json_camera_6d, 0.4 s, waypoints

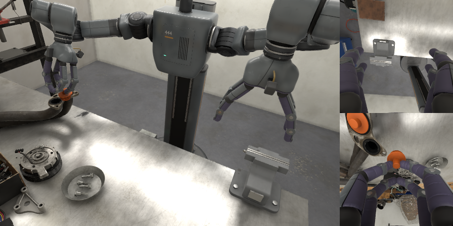R -426 -90 852, -23 93 30, 87 34 -37, 12, tips 22 -15 175, 22 16 175, -22 8 172, -22 -7 172. L 216 20 578, -7 81 59, -92 -27 27, 151, tips 22 88 176, 22 -88 176, -22 -88 176, -22 88 176. Camera 682, 7 -81 -59
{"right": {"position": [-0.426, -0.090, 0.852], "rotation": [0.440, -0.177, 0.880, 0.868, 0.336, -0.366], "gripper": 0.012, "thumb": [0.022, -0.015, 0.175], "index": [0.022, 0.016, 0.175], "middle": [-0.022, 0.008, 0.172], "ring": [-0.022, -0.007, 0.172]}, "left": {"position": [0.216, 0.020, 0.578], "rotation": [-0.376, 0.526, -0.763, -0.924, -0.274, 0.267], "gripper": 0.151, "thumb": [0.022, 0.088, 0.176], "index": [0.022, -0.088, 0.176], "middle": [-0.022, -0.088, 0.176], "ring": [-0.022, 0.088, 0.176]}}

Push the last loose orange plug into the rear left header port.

{"right": {"position": [-0.486, -0.113, 0.884], "rotation": [0.442, -0.177, 0.879, 0.866, 0.341, -0.366], "gripper": 0.000, "thumb": [0.022, -0.001, 0.169], "index": [0.022, -0.005, 0.166], "middle": [-0.022, -0.004, 0.167], "ring": [-0.022, 0.005, 0.166]}, "left": {"position": [0.216, 0.020, 0.578], "rotation": [-0.376, 0.525, -0.763, -0.924, -0.273, 0.268], "gripper": 0.151, "thumb": [0.022, 0.088, 0.176], "index": [0.022, -0.088, 0.176], "middle": [-0.022, -0.088, 0.176], "ring": [-0.022, 0.088, 0.176]}}
